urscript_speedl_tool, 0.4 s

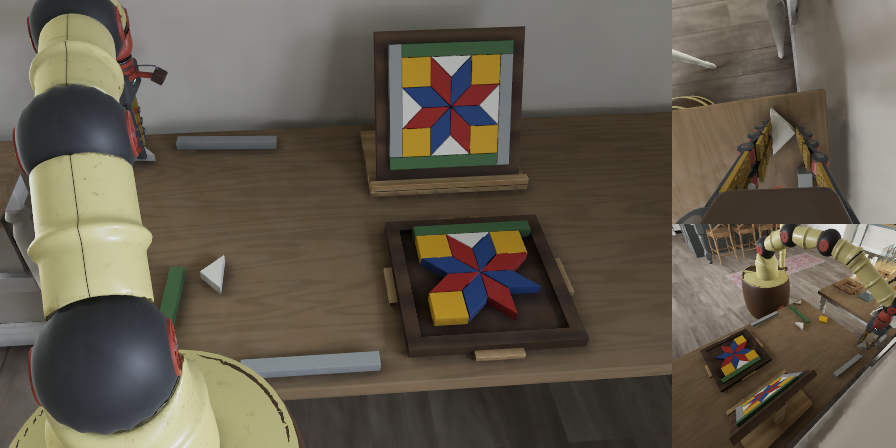R -421 837 1111, 0 100 -1, 2 1 100, 39. Base. Camera 870, 0 70 72, 100 0 0

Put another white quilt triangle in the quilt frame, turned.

speedl(in_tool([0.000, 0.000, 0.000, -0.01, 0.01, 0.00]), a=5)
rq_move(193)
set_base([0.000, 0.000, 0.000])
